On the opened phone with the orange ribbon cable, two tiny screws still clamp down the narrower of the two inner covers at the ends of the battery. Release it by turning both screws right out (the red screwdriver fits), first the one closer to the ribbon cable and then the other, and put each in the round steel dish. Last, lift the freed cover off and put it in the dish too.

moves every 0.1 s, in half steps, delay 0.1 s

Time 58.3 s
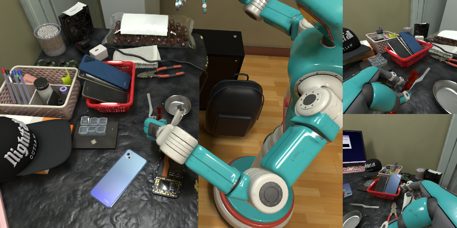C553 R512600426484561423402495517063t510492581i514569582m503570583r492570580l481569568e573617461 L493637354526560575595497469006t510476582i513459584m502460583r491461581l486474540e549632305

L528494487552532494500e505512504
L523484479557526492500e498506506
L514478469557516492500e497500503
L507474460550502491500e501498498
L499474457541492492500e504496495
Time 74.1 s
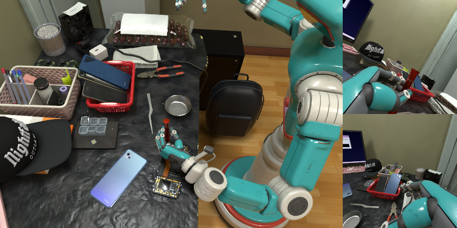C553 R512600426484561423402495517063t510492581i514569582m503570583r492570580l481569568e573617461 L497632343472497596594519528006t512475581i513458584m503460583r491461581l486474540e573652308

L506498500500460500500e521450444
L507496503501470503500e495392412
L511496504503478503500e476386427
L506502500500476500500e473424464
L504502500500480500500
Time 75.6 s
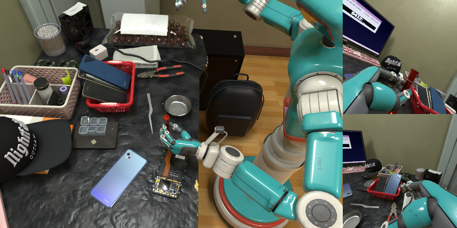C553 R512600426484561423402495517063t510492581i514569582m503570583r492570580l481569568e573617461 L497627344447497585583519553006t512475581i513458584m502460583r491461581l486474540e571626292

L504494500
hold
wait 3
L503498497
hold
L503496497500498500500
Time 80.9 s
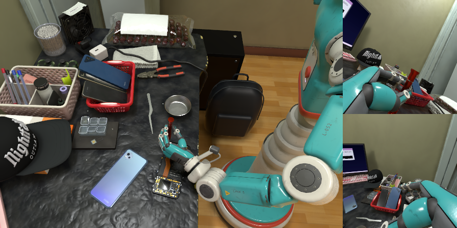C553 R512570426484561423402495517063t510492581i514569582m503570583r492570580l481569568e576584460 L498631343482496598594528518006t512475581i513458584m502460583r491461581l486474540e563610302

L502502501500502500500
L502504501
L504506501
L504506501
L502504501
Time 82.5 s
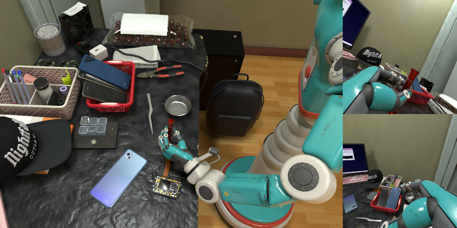C553 R512570426483561423402495517063t510492581i514569582m503570583r492570580l481569568e576584460 L499632343483496599595528517006t512475581i513458584m502460583r491461581l486474540e563610303

hold
L504500501500486500500
L506500502500474500500
L508500501500470500500
L507500503500470500500
L505500504500470500500
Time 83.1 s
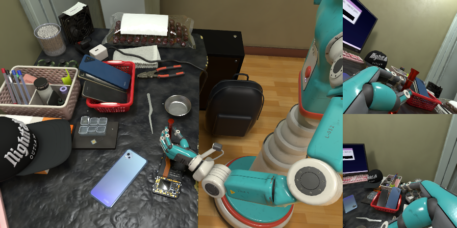C553 R512570426484561423402495517063t510492581i514569582m503570583r492570580l481569568e576584460 L499632343467496594590528533006t512475581i513458584m502460583r491461581l486474540e568613301

L505500504500470500500
L506500502500470500500
L506500502500470500500
L505500504500470500500
L504500506499472497500
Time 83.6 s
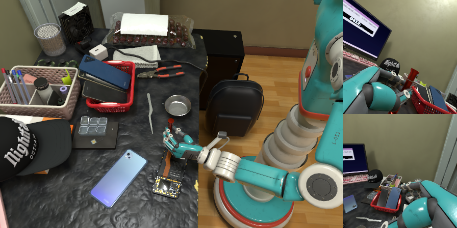C553 R512570426484561423402495517063t510492581i514569582m503570583r492570580l481569568e576584460 L499632344440496580576528558006t512475581i513458584m502460583r491461581l486474540e576620306

L503500503499482497500
hold
L503500499
hold
L502498501500498500500
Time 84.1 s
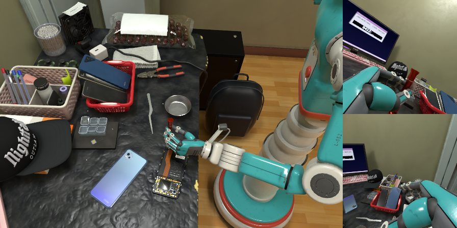C553 R512570426484561423402495517063t510492581i514569582m503570583r492570580l481569568e576584460 L499632344434497575572528564006t512475581i513458584m502460583r491461581l486474540e579623308

L501498503501488503500
L503500503501476503500
L503500503499472502500e516526542
L503500503500470500500
L503500503500470500500
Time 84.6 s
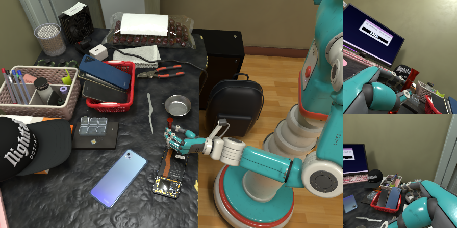C553 R512570426484561423402495517063t510492581i514569582m503570583r492570580l481569568e576584460 L498632345421496561558528577006t512475581i513458584m502460583r491461581l486474540e583629317

L503500503500470500500
L502498505500470500500
L500498504500470500500
L501500503500472500500
L501500503500474500500e490506532
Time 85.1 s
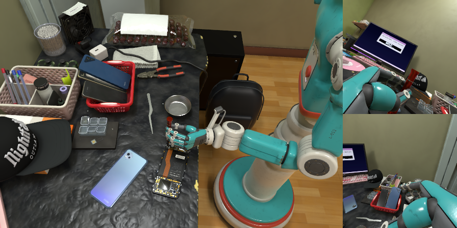C553 R512570426484561423402495517063t510492581i514569582m503570583r492570580l481569568e576584460 L498632345407496537535528589006t512475581i513458584m502460583r491461581l486474540e585634330

L502498501500482500500
hold
hold
hold
hold
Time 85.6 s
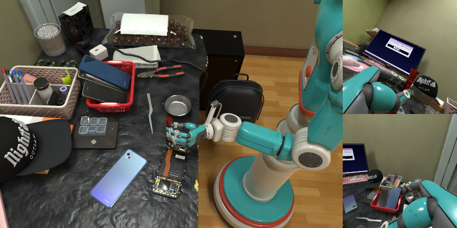C553 R512570426484561423402495517063t510492581i514569582m503570583r492570580l481569568e576584460 L498632345405496530528529592006t512475581i513458584m502460583r491461581l486474540e584634332

L501500498
L501500496
L501500496
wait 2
L504502501496500505500
L506502507491500507500
L508502507493500508500
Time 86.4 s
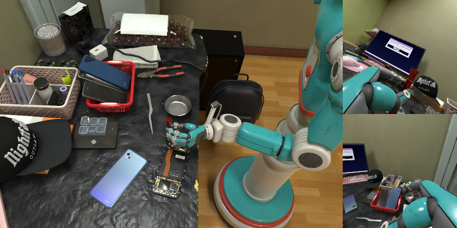C553 R512570426484561423402495517063t510492581i514569582m503570583r492570580l481569568e576584460 L498633346405495530527532591006t512475581i513458584m502460583r492461581l486474540e583634332

L509502505496500505500
L507502503
L506502502503500499500
L504500501503500497500
hold
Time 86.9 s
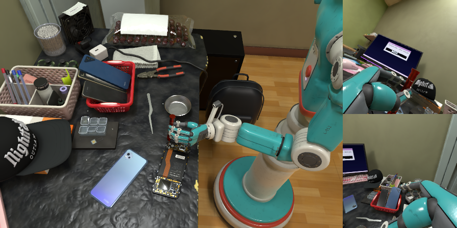C553 R512570426484561423402495517063t510492581i514569582m503570583r492570580l481569568e576584460 L500633347405494530526533591006t512475581i514458584m503460583r491461581l486474540e584634332

hold
L501494498
L500486496503504499500
L496482488508518495500
L492484482515534493500
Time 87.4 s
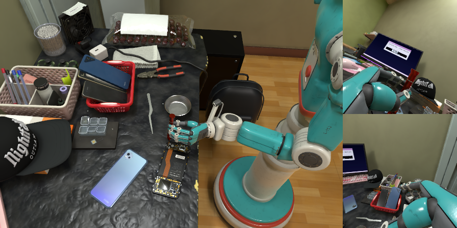C553 R512570426484561423402495517063t510492581i514569582m503570583r492570580l481569568e576584460 L499631347406495535532530590006t512475581i513458584m502460583r491461581l486474540e585634330

L494490483512552496500
L497494486504564500500
L498498489500572500500
L497502490501578498500
L495502490501576498500
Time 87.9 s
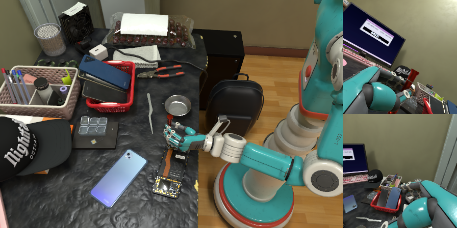C553 R512570426484561423402495517063t510492581i514569582m503570583r492570580l481569568e576584460 L498630345436494577573526563006t512475581i513458584m502460583r491461581l486474540e576620306

L496502488500570500500
L497502490500558500500
L500502496499542497500
L502500501501522498500
L504500501501508498500
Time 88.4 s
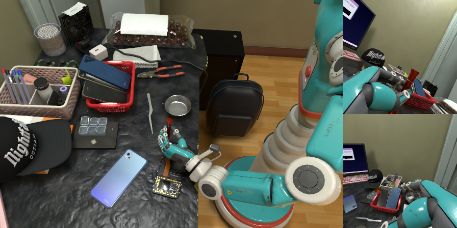C553 R512570426484561423402495517063t510492581i514569582m503570583r492570580l481569568e576584460 L498631343483495598595525518006t512475581i513458584m502460583r491461581l486474540e563609302

L506498502500502500500
L504498501
hold
L504502501499500502500
L504504500496498505500
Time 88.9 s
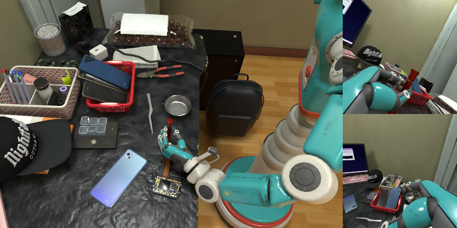C553 R512570426484561423402495517063t510492581i514569582m503570583r492570580l481569568e576584460 L498631343484495599595525517006t512475581i513458584m502460583r491461581l486474540e563610302

L504506500
L503506499
hold
hold
hold
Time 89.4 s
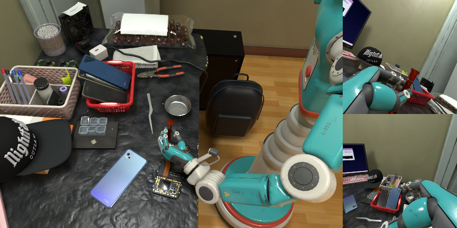C553 R512570426484561423402495517063t510492581i514569582m503570583r492570580l481569568e576584460 L498632343483496598595527517006t512475581i513458584m502460583r491461581l486474540e563610303

L504496501
L506492502
hold
L503498503
L503502503
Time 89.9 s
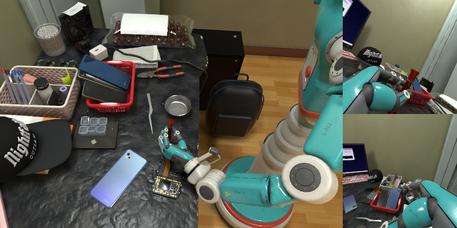C553 R512570426484561423402495517063t510492581i514569582m503570583r492570580l481569568e576584460 L498632343483497598595527517006t512475581i513458584m502460583r491461581l486474540e563610302

L504504501
hold
hold
hold
L504500501500488500500
L504500501500476500500
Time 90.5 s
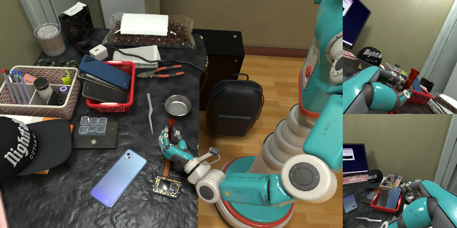C553 R512570426484561423402495517063t510492581i514569582m503570583r492570580l481569568e576584460 L498632343480496598594527520006t512475581i513458584m502460583r491461581l486474540e564611302

L506500502500470500500
L505500504500470500500
L507500505500470500500
L506502502500470500500
L506502502501470498500
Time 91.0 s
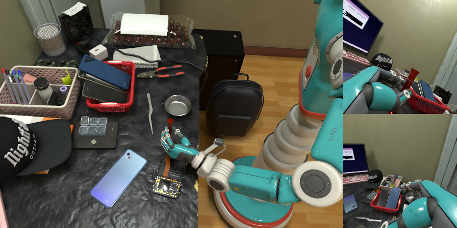C553 R512570426484561423402495517063t510492581i514569582m503570583r492570580l481569568e576584460 L499632344455496589585528545006t512475581i513458584m502460583r491461581l486474540e571615303

L505500504501470498500
L505500504500470500500
L505500504498472499500e525534531
L503500503498482499500
hold
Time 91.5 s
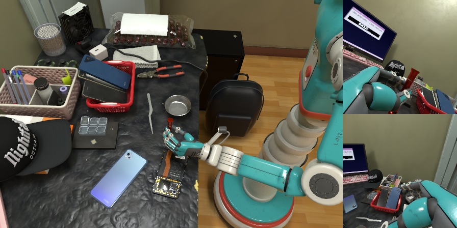C553 R512570426484561423402495517063t510492581i514569582m503570583r492570580l481569568e576584460 L498632344435497576572528563006t512475581i513458584m502460583r491461581l486474540e579623309

hold
hold
L504502500502488501500
L506502502501474503500
L505500504499470502500
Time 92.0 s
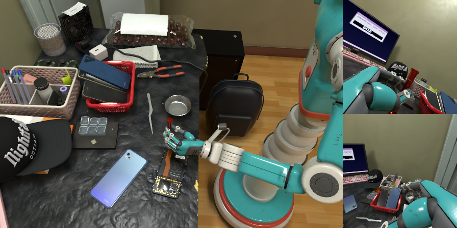C553 R512570426484561423402495517063t510492581i514569582m503570583r492570580l481569568e576584460 L498632344430496571568528568006t513475581i513458584m503460583r491461581l486474540e581626313

L503500503500470500500
L503502503500470500500
L502500505500470500500
L502500505500470500500
L503500503500470500500
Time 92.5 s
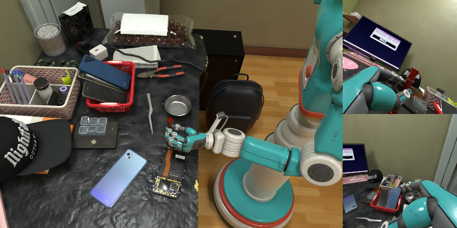C553 R512570426484561423402495517063t510492581i514569582m503570583r492570580l481569568e576584460 L498632345414495550547528584006t512475581i513458584m503460583r491461581l486474540e585633326

L501500503500470500500e492510538
L501500503500472500500e486504527
L502500501501482498500
hold
L501500498500498500500
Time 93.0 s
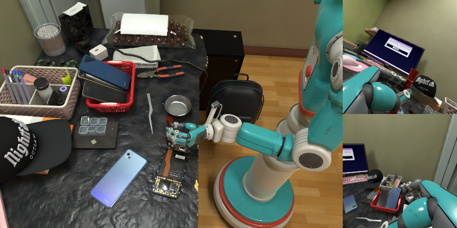C553 R512570426484561423402495517063t510492581i514569582m503570583r492570580l481569568e576584460 L498632346405496530528528592006t512475581i513458584m502460583r491461581l486474540e584634332

hold
hold
L503492499
L503486497500502500500e496498488
L503484493503516499500
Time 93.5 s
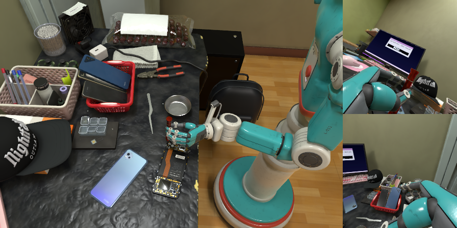C553 R512570426484561423402495517063t510492581i514569582m503570583r492570580l481569568e576584460 L498632346405496530528528592006t512475581i513458584m502460583r491461581l486474540e584634331

L502486488504534500500
L503492486504552500500
L502496488502564501500
L501500492500574500500
L498502493500578500500
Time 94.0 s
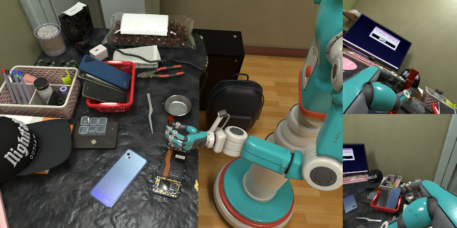C553 R512570426484561423402495517063t510492581i514569582m503570583r492570580l481569568e576584460 L499629344425495566563526573006t512475581i513458584m502460583r491461581l486474540e581624310

L499502491500576500500
L497500490501570498500
L498502493501556498500
L501502496501542498500
L502502501501524498500
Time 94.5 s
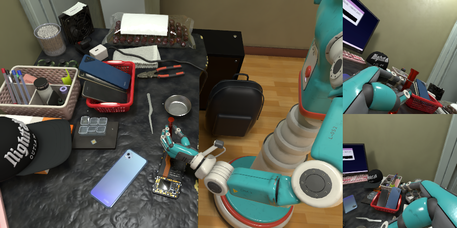C553 R512570426484561423402495517063t510492581i514569582m503570583r492570580l481569568e576584460 L499631343480496598594526521006t512475581i513458584m502460583r491461581l486474540e564609301

hold
L504498501
hold
hold
L497498501499500502500
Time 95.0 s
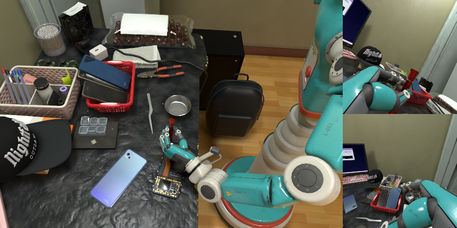C553 R512570426484561423402495517063t510492581i514569582m503570583r492570580l481569568e576584460 L499631343483496599595525517006t512475581i513458584m502460583r491461581l486474540e563609301

L494500500
L496502500
L499502502
L502504501
L502506501
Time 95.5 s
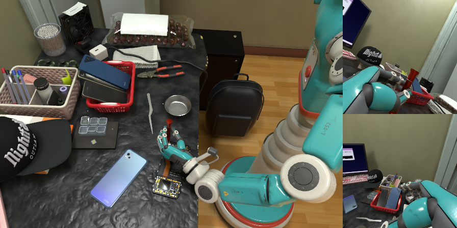C553 R512570426484561423402495517063t510492581i514569582m503570583r492570580l481569568e576584460 L498632343483496599595526517006t512475581i513458584m502460583r491461581l486474540e562610303

hold
hold
hold
L504500501498486499500
L506500502498474499500
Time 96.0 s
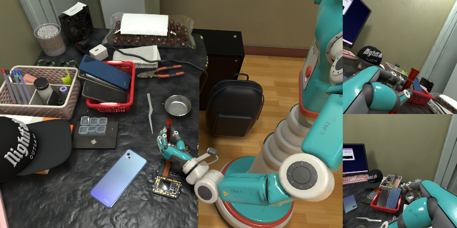C553 R512570426484561423402495517063t510492581i514569582m503570583r492570580l481569568e576584460 L497632343480496598594526521006t513475581i513458584m503460583r491461581l486474540e563611303

L508500501500470500500
L507500503500470500500
L507502503500470500500
L507502503500470500500
L506500502500470500500
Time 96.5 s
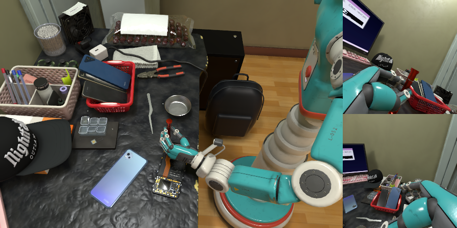C553 R512570426484561423402495517063t510492581i514569582m503570583r492570580l481569568e576584460 L498632343457496590586527543006t513475581i513458584m503460583r491461581l486474540e571615303

L506500502500470500500
L505500504500470500500
L505500504498472499500
L504500501499482497500
hold
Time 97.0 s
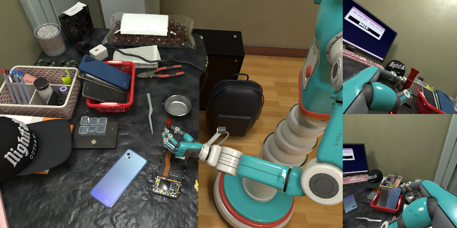C553 R512570426484561423402495517063t510492581i514569582m503570583r492570580l481569568e576584460 L498632344435497576572527564006t513475581i513458584m503460583r491461581l486474540e579624309

hold
hold
L504502501501488503500e503512514
L506502502501476503500
L505500504500470500500
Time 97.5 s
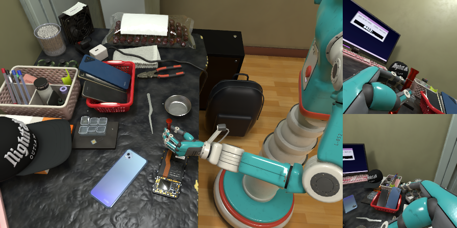C553 R512570426484561423402495517063t510492581i514569582m503570583r492570580l481569568e576584460 L498633344428495570566527570006t513475581i513458584m503460583r491461581l486474540e581626312

L503500503501470498500
L504502501501470498500
L504500501500470500500
L503500503500470500500
L502500505500470500500
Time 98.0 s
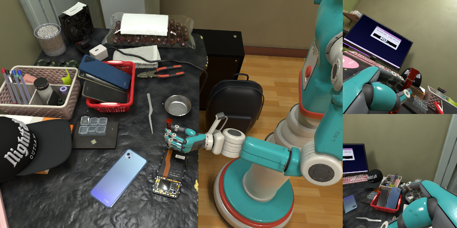C553 R512570426484561423402495517063t510492581i514569582m503570583r492570580l481569568e576584460 L498632344412496548545527585006t513475581i513458584m503460583r491461581l486474540e585633326

L503500503500470500500e493508540
L501500503500472500500
L502500501500482500500e489502517
hold
hold
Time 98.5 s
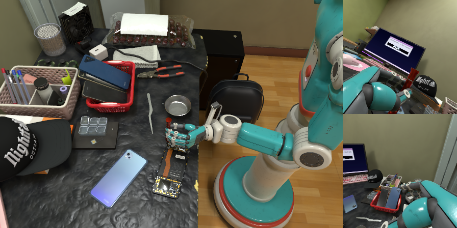C553 R512570426484561423402495517063t510492581i514569582m503570583r492570580l481569568e576584460 L498632345405496531528527592006t513475581i513458584m503460583r491461581l486474540e584634332

hold
L501494498
L501488496500502500500e495498490
L504484495502516501500e499494470
L505486493503532499500e502488449
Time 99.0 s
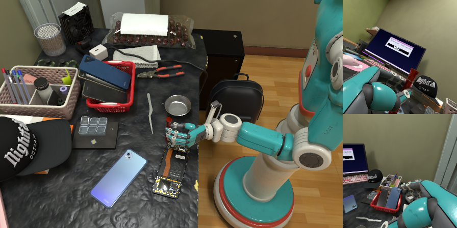C553 R512570426484561423402495517063t510492581i514569582m503570583r492570580l481569568e576584460 L498631345406496535533527591006t512475581i513458584m502460583r491461581l486474540e584634329

L505490491502550501500
L504496491501564503500
L501500492500574500500
L498502493501578498500
L497502492501576498500
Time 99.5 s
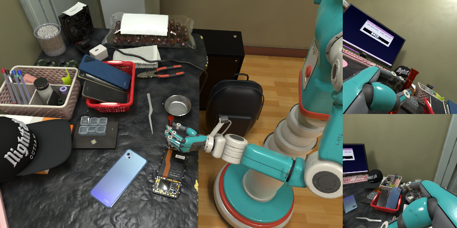C553 R512570426484561423402495517063t510492581i514569582m503570583r492570580l481569568e576584460 L499630344442495581578526557006t512475581i513458584m502460583r491461581l486474540e577620305

L497502490500570500500
L499502491500556500500
L501502496501542498500
L504500501501524498500
hold
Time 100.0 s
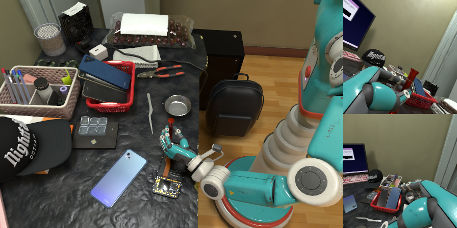C553 R512570426484561423402495517063t510492581i514569582m503570583r492570580l481569568e576584460 L499631343483496598595526518006t512475581i513458584m502460583r491461581l486474540e564609301

hold
hold
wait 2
L503498503
hold
hold
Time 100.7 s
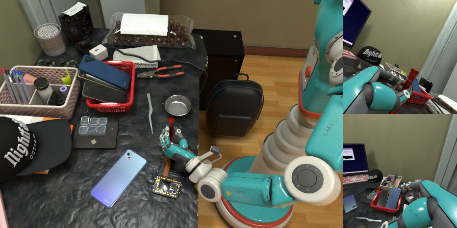C553 R512570426484561423402495517063t510492581i514569582m503570583r492570580l481569568e576584460 L499631343483495598595526517006t512475581i513458584m502460583r491461581l486474540e564609301

hold
L498498499
L494500500497500501500
L496502500
L498502499
L500504500
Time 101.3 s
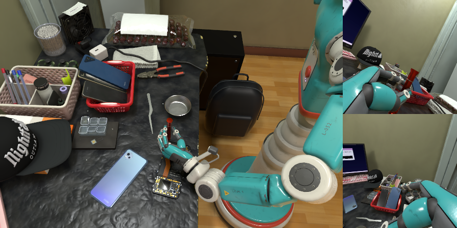C553 R512570426484561423402495517063t510492581i514569582m503570583r492570580l481569568e576584460 L498632343483496599595526517006t512475581i513458584m502460583r491461581l486474540e562610302

L504506501
hold
hold
hold
L503496499
L503492499
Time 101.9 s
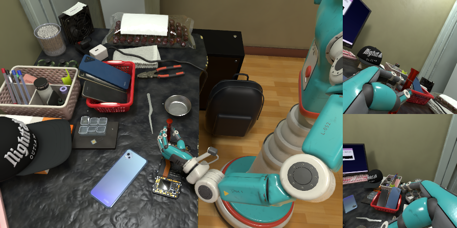C553 R512570426484561423402495517063t510492581i514569582m503570583r492570580l481569568e576584460 L498632343483496599595526517006t512475581i513458584m502460583r491461581l486474540e562610303

hold
L504498500
L504502500
L504504501500498500500
L504502501500486500500
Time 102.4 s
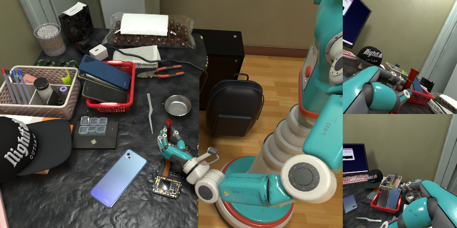C553 R512570426484561423402495517063t510492581i514569582m503570583r492570580l481569568e576584460 L498632343483496598595526517006t512475581i513458584m502460583r491461581l486474540e563610303

L506500502500474500500
L506500502500470500500
L506500502500468500500
L506500502500468500500
L506500502500468500500
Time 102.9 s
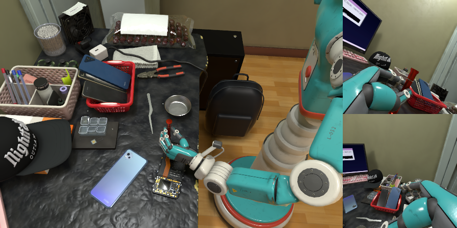C553 R512570426484561423402495517063t510492581i514569582m503570583r492570580l481569568e576584460 L498632343460496592588526539006t512475581i513458584m502460583r491461581l486474540e570614302

L505500504498468499500
L505500504498468499500
L505500504500468500500
L506500502500468500500
L506500502500468500500e529538547
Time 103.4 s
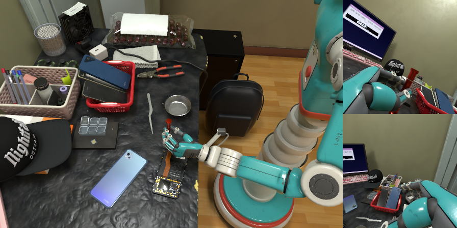C553 R512570426484561423402495517063t510492581i514569582m503570583r492570580l481569568e576584460 L498632344434496575572527565006t512475581i513458584m502460583r491461581l486474540e580624310

L505500504500468500500
L503500503500466500500
L503500503501468498500
L504500501501480498500
hold
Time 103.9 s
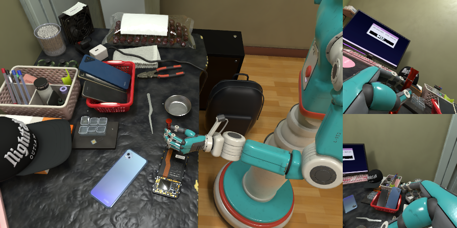C553 R512570426484561423402495517063t510492581i514569582m503570583r492570580l481569568e576584460 L498632344417497556553526581006t512475581i513458584m502460583r491461581l486474540e585632323

hold
L500500500500488500500
L500500504500474500500e498512540
L502500505500468500500
L502500505500468500500e489508534
